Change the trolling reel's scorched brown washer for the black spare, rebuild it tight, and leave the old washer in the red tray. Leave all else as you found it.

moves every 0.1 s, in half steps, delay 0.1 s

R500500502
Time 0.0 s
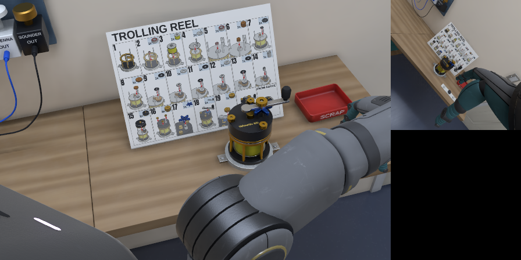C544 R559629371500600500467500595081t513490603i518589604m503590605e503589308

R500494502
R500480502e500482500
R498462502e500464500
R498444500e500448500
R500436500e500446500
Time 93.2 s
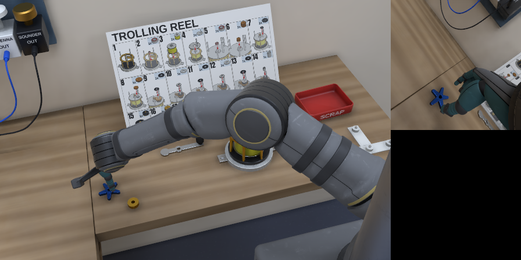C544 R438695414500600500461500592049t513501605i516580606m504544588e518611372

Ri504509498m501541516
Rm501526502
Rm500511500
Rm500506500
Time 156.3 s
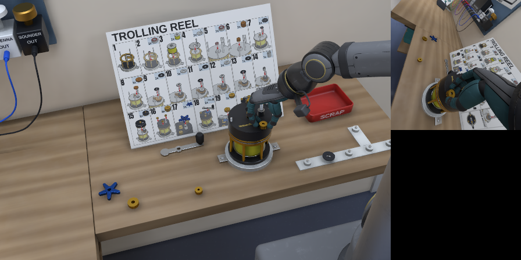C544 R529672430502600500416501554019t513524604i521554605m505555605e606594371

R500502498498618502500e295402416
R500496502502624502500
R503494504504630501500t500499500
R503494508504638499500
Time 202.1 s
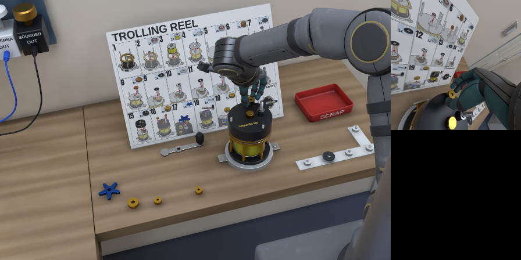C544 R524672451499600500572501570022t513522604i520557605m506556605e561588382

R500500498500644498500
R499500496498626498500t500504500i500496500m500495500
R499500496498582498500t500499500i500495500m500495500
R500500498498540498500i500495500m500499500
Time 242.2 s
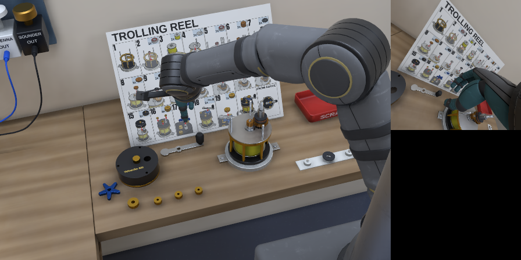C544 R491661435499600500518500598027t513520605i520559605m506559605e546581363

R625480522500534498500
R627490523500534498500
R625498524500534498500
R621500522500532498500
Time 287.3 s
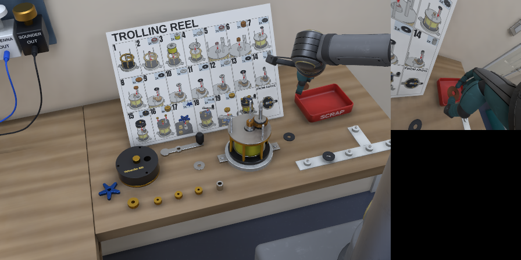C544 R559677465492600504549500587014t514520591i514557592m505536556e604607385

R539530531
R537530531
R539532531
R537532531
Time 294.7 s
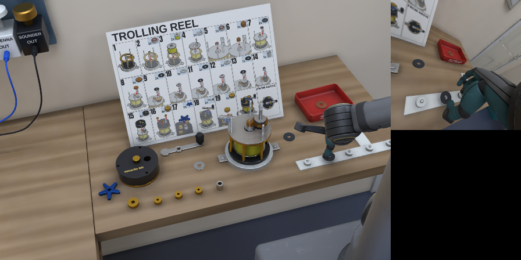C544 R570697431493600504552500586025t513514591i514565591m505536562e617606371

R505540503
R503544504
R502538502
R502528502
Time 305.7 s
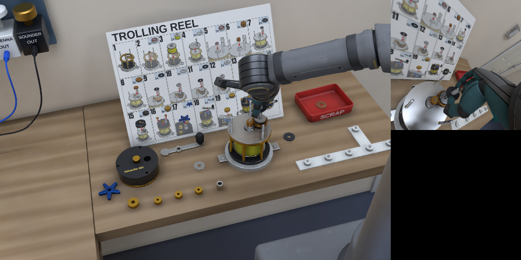C544 R529673441493600504552500586015t515520591i515557591m505537556e590600389

R500528500i500497499
hold
hold
hold
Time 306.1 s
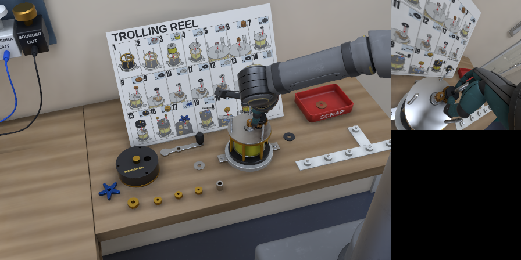C544 R529679441493600504552500586015t515520591i514557592m505537556e589602391

hold
Rt500501499i500498499
Rt500499500i500499500
Ri500501500
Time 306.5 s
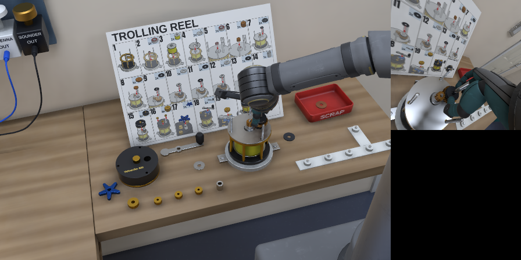C544 R529679441493600504552500586015t515520591i514557592m505537556e589602391

Rt500498500i500502500
Rt500497500i500504500
Rt499494500i499508500m500499503
Rm500500505
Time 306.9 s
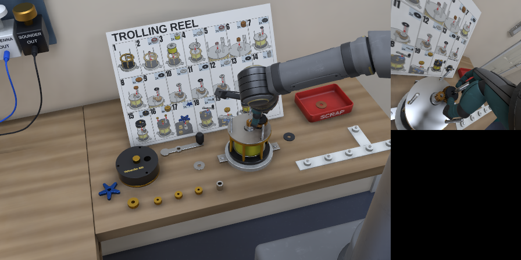C544 R529679441493600504552500586020t515516591i514561592m505537556e589602391

Ri499504500m500500505
Rm500500504
hold
R500492502
R500474502t499501500
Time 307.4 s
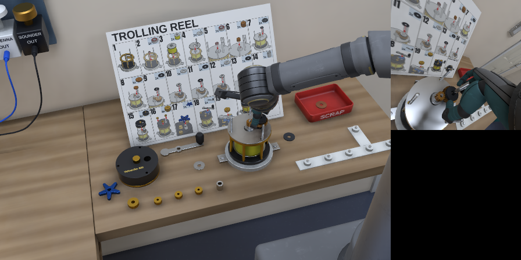C544 R529679441493600504552500586025t514513591i513565592m505537562e589602391

R502452502e510484484
R502432500e511478478
R500420498e511476476
R493416497e505474477
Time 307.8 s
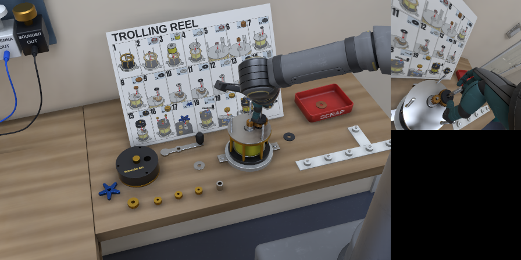C544 R529671441493600504552500586025t513514591i513565592m505537562e591599388

R471430492e484480490
R433456482e451490511
R397480473e421500528
R376494466e400508533
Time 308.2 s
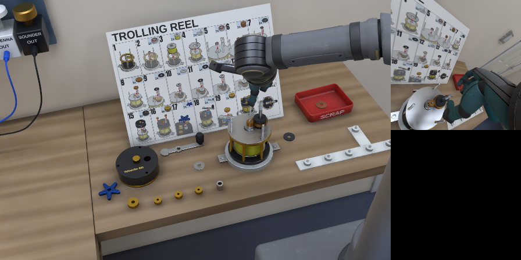C544 R522660439493600504552500586025t513514591i513565592m505537562e585597388

R367498465e391514531
R365498464e386520525
R382518467e396528522
R413554475e418538520
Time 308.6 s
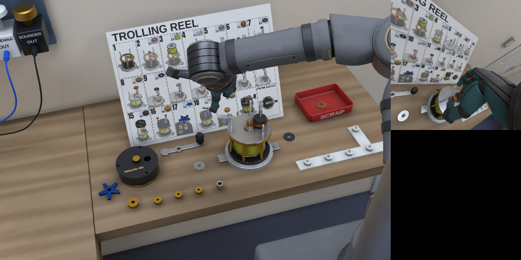C544 R503660434493600504552500585025t513514591i513565592m505537562e571599392

R449592485e445546522
R477618493502498502500e465552525
R492632499e476556526
R500636500e478560526
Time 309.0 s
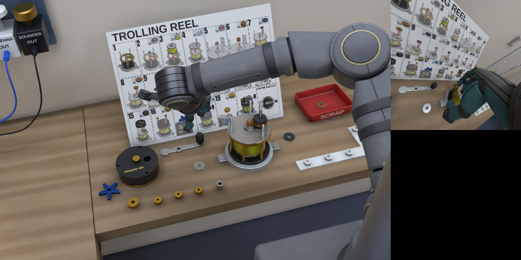C544 R491672431493600504552500586025t513514591i513565592m505537562e559606396

R502622500
R502596500
R502562500
R502532500
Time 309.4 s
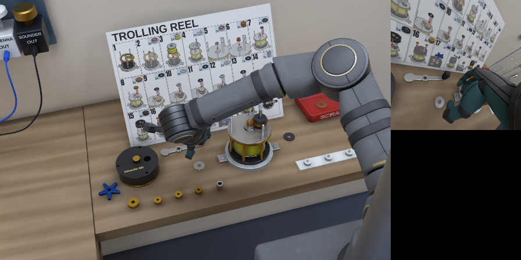C544 R491695431493600505551500586025t513514591i513565592m505537562e554616400

hold
hold
hold
hold
hold
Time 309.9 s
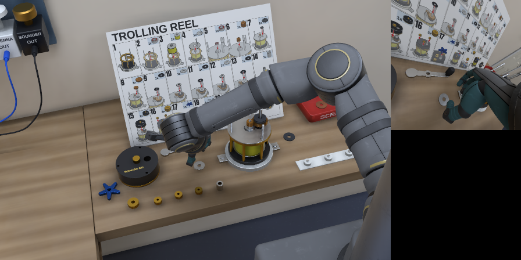C544 R491697431493600505551500586025t513514591i513565592m505537562e554617400

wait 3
R502512500
R504528499
R504546499
R504552499
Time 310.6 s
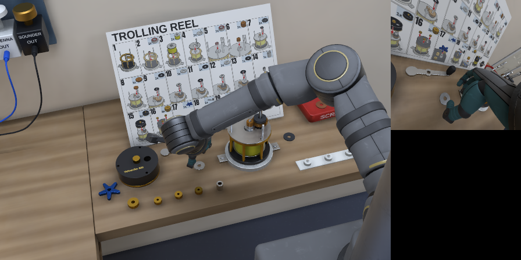C544 R491700431493600505551500586025t513514591i513565592m505537562e554618400

R502546500e495530507
R502532502
R502518502
hold
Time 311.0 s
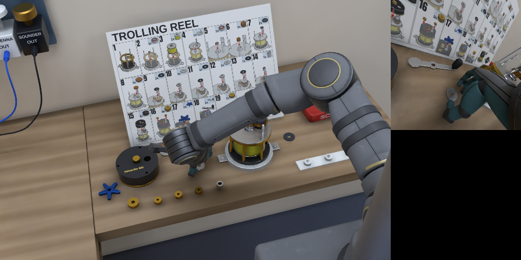C544 R491708431493600505551500586025t513514591i513565592m505537562e552623402

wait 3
R502500500
hold
R500502500
Rt501502500i501497500
Rt501505500i501495500
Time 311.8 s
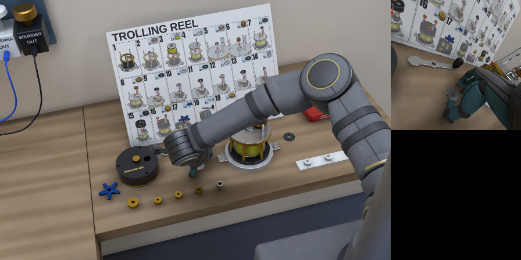C544 R491708431493600505551500586025t513514591i513565592m505537562e552623402

Ri501495500
Ri500495500
Ri500495500
Ri500495500
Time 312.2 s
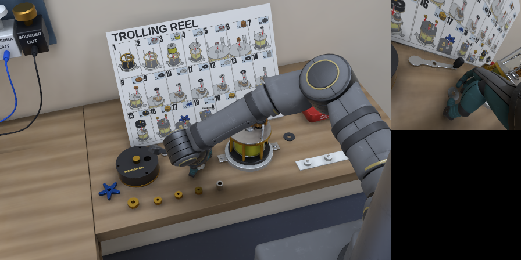C544 R491708431493600505551500586017t514518591i514559592m505537562e552623402

Rt501502500i501495500
Rt501504500i501495500
Rt500502500i500499500
Rt500502499i500498499
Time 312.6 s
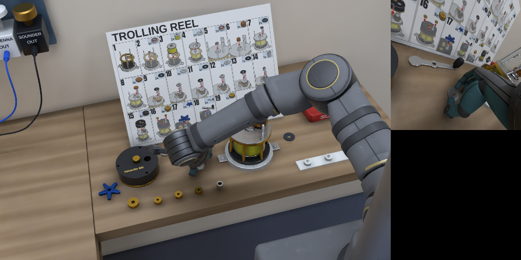C544 R491708431492600505551500586014t514519592i515555592m505537562e552623402

R502502500t500503498i501496498m500500498
Ri501496498m500500497
Rt500504498i501494498
Rt500505498i501493498m500500497
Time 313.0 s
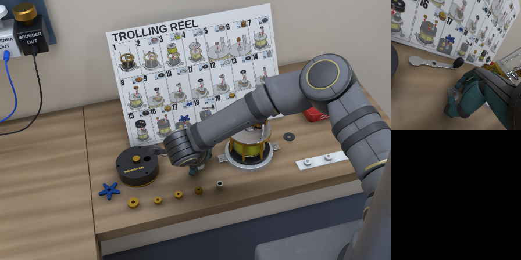C544 R491708431492600505551500586014t515520591i515555592m505537559e552623402

Ri501493497m500500497
R502502502
Rt500507497i501492496m500500497
hold
hold
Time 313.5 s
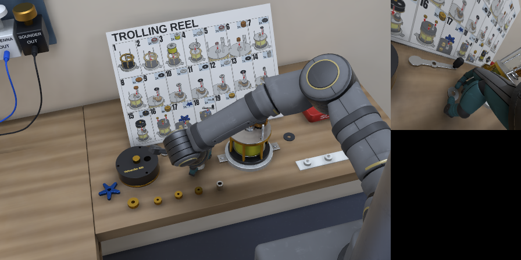C544 R491708431492600505551500586013t515520591i515555592m505537556e552623402

R502490502i501492497m500501498
R502476502
R504460501t499505498
R509452503t499503498i501494498
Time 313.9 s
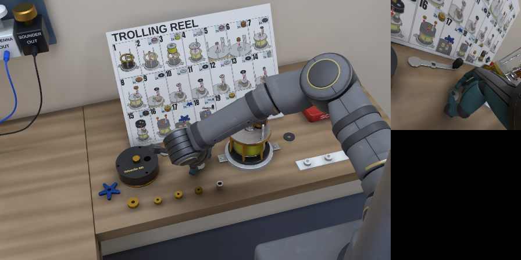C544 R491707431492600505551500586014t515521591i514556592m505537554e552622401

R513446504i501495498m500500501
R513444504t500502498
R515444504m500499502e526474496
R513444504i501494498e525474494
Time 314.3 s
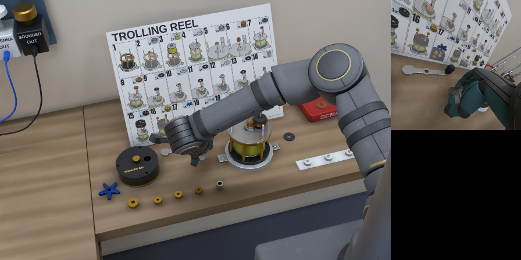C544 R493698431492600505551500586014t514521591i514556592m505538554e556615400

R515444504
R515442506
R515442504
R515444504
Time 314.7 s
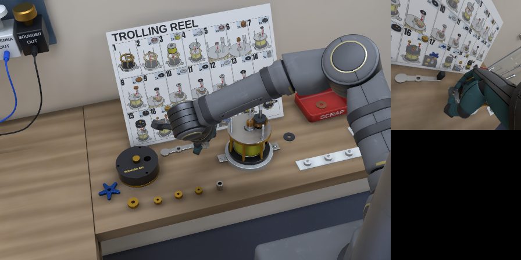C544 R495688432492600505551500586013t515521591i514556593m505537555e560610399

R515444504
R515444504e523476490
R515444504
R515444506
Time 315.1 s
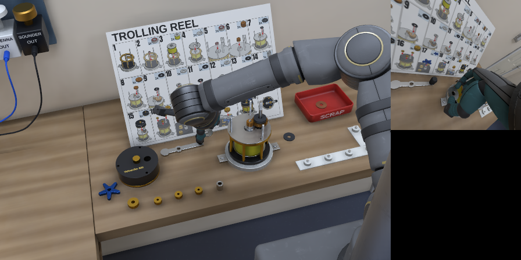C544 R498679433492600505551500586013t515521591i514556593m505537555e564606397

R515444506
R515444506
R519446505
R525450506
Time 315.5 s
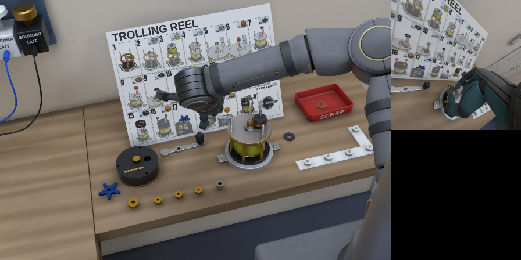C544 R500669433492600505551500586013t515521591i514556593m505537555e567601394

R534456509e534482487
R542466512498502498500
R549476515t499502499i501494497m500500501
R553486516
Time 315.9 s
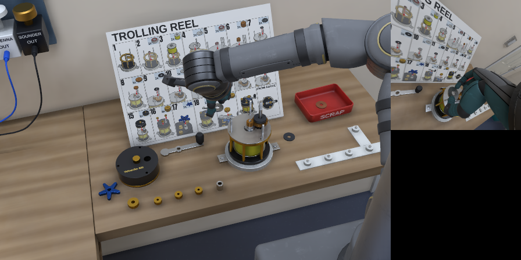C544 R506662435493600504552500586013t515521591i514556593m505537555e573598392

R555492516500500500500
R557496516e548492485
R557498516e549496487
R557500516
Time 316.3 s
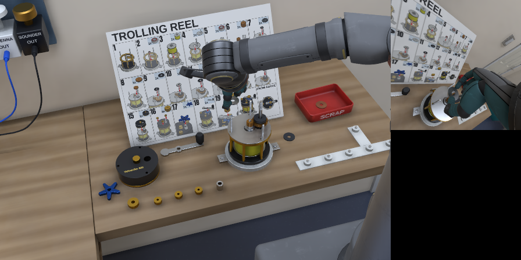C544 R515661437493600504552500586013t514521591i514556592m505537556e581596389

R557500516
R555500516
R551500515
R544500512
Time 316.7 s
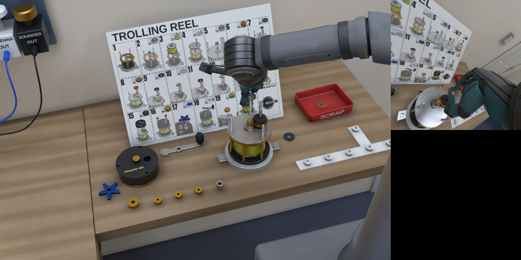C544 R524661440493600504552500586013t514521591i514556592m505537556e588595386

R529500508
hold
hold
hold
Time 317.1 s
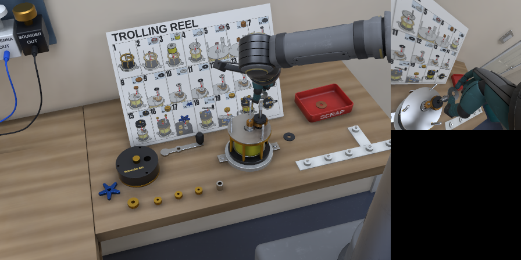C544 R529661441493600504552500586013t514521591i514556592m505537556e590595384

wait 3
R502510500
R502520500e503512508
R500526500
R500524500
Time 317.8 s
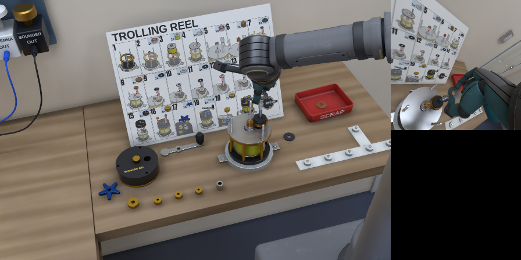C544 R529663441493600504552500586013t514521591i514556592m505537556e591596385

R500518500
R502512500
hold
R500504502
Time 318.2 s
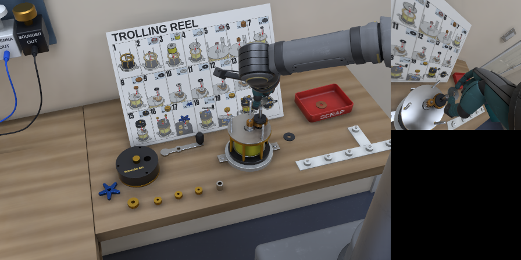C544 R529666441493600504552500586013t514521591i514556592m505537556e590597386

hold
hold
hold
hold
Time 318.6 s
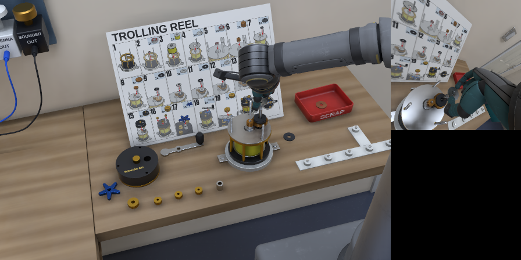C544 R529667441493600504552500586013t514520591i514556592m505537556e590597386

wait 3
R502506500
R502516500
R500530500
R500540500
R500546500
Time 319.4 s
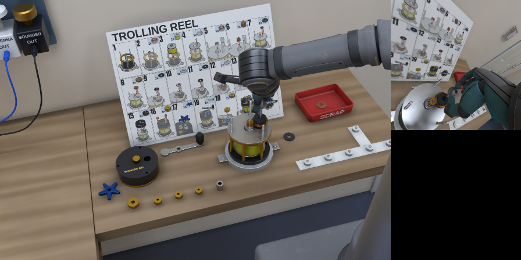C544 R529671441493600504552500586013t514521591i514556592m505537556e590598388

R500546500
R500538500e498518516
R500528500
hold
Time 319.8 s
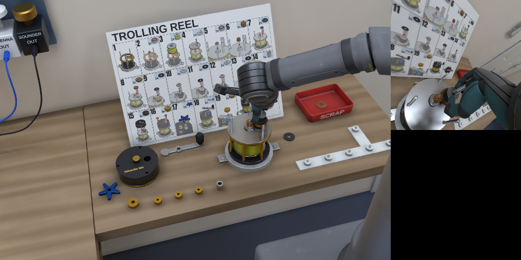C544 R529677441493600504552500586013t514521591i514556592m505537556e589601390

hold
hold
hold
Rt500501500i501497499
Rt499500500i500499500
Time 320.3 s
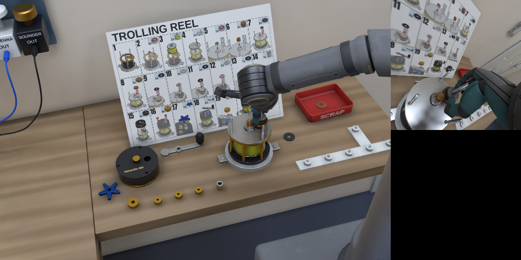C544 R529678441493600504552500586013t514521591i514556592m505537556e589601390

Rt500499500i500501500
Rt500498500i500502500
Rt500497500i500503500
Rt500495500i499506500m500500502
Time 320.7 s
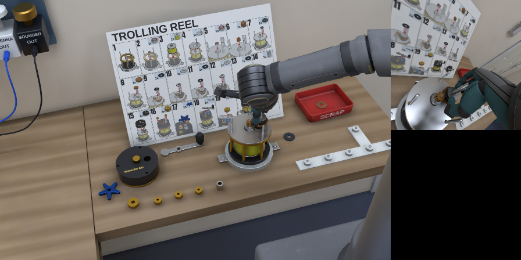C544 R529678441493600504552500586014t514520591i514556592m505537556e589601390

Rt500494499i499508499m500500504
Rm500500504
Rt499498499m500500504
hold
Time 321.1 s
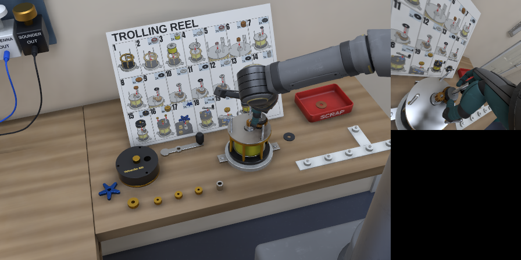C544 R529678441493600504552500586025t514513591i514565591m505537560e589601390

R500490502
R500474502
R500452502
R502432500
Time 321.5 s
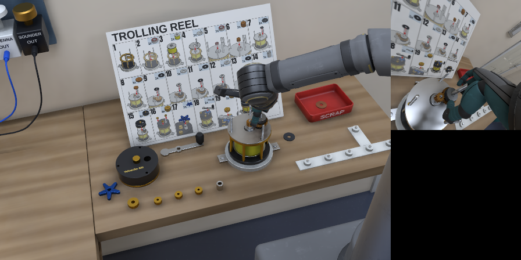C544 R529676441493600504552500586025t513513590i513565591m505536562e589600389

R504422501e512476474
R507420503500496500500
R515436508500488500500
R526458514500474500500
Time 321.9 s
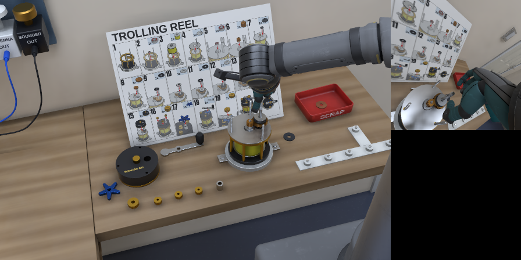C544 R529665441493600504551500586025t513513590i513565591m505537562e591597386

R535480519500462500500
R544492524500454500500
R546498525500452500500e573528473
R549500527500452500500
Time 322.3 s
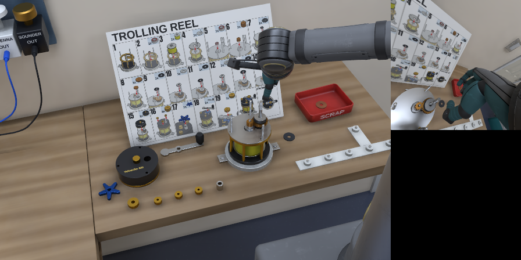C544 R535660444492600502531500595025t513513590i513565591m505537562e602597379

R549500527500452502500
R549500527500450500500
R548500525500450500500
R548502525500450500500
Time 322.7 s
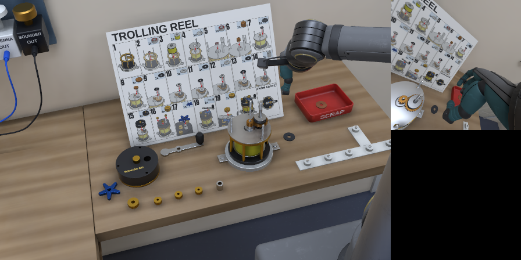C544 R543660449492600500503500600025t513513590i513565591m505537562e612604375

R542520522500458502500
R531554518500470502500e534552497
R520590511500482500500e522552509
R509618505e513550518
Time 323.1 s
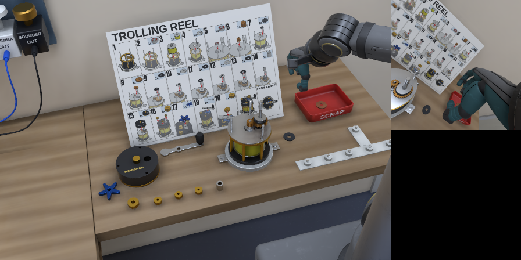C544 R550665452491600498480500598025t513513590i513565591m505537562e618612374

R502632502e506548523
R500636498e502552526
R500622498
R500596498
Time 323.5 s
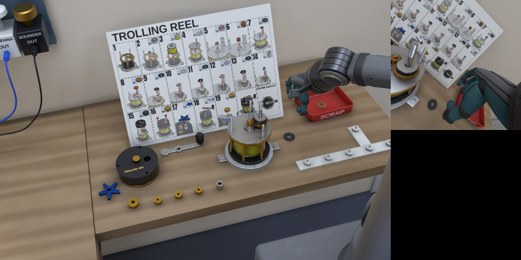C544 R550684452492600498478500597025t513513590i513565591m505537562e619618377

R500564500
hold
R500512500
hold
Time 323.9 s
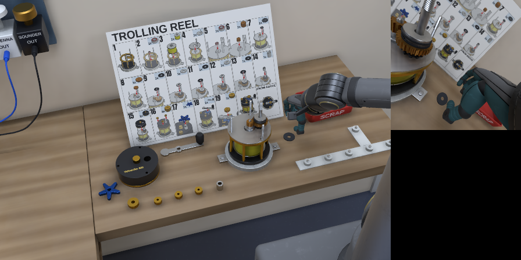C544 R550697452492600498478500597025t513513590i513565591m505537562e619624380

hold
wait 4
R498514502
R498530502
R498548500
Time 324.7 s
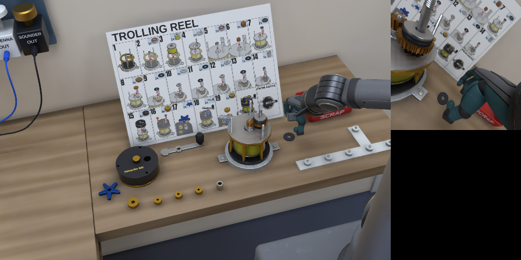C544 R550698452492600498478500597025t513513590i513565591m505537562e618625380

R498554500
R498546500
R500534500
R500520500
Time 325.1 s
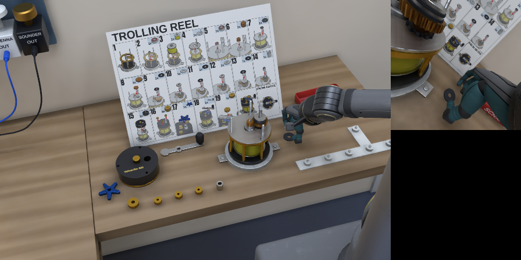C544 R550706452492600498478500597025t513513590i513565591m505537562e618630382

hold
R500502500
hold
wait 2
R500500500
